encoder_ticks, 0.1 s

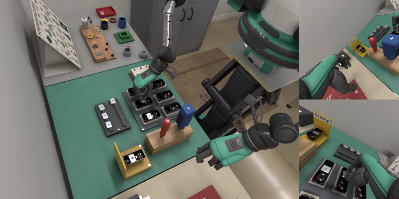R joints 55 51 -85 109 22 -56 86, 486 -124 859, 2 18 -98, 100 -8 0, 0, tips 14 37 124, 17 56 126, 7 45 63, -10 43 56, -22 42 51. L joints 109 82 -122 128 57 -46 45, 439 247 998, -1 -3 -100, -97 26 0, 54, tips 15 -12 124, 23 -81 125, 6 -81 126, -10 -40 66, -21 -40 59. Torso joints 347. Base. Camera 775 337 1584, -35 -49 -80, -89 45 11
2674,2623,1082,3286,2300,1416,3021,0,14,37,124,17,56,126,7,45,63,-10,43,56,-22,42,51,3291,2978,661,3509,2702,1526,2557,54,15,-12,124,23,-81,125,6,-81,126,-10,-40,66,-21,-40,59,347,0,0,2048

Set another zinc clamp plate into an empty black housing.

2667,2613,1085,3279,2289,1404,3039,0,16,50,120,18,43,121,7,45,63,-10,43,56,-21,41,51,3291,2978,661,3509,2702,1526,2557,54,15,-12,124,23,-81,125,6,-81,125,-10,-40,66,-21,-40,60,347,0,0,2048
